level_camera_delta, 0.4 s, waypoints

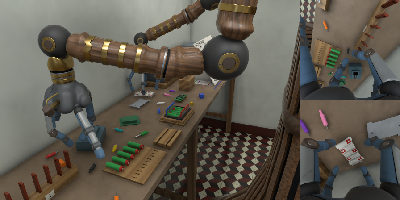R -58 464 1310, 0 100 0, -100 0 5, 123, tips 0 -71 179, 71 0 179, 0 71 179, -71 0 179. L -239 356 585, 0 100 0, -75 0 -66, 19, tips 0 19 179, 146 0 157, 0 -19 179, -146 0 157. Base. Camera 513, -2 39 92, 100 5 0

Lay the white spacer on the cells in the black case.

R498524502500501501501t500500500i500500500m500500500r500500500 L500500500500500500501i500500501m500500499r500500501 B500500500
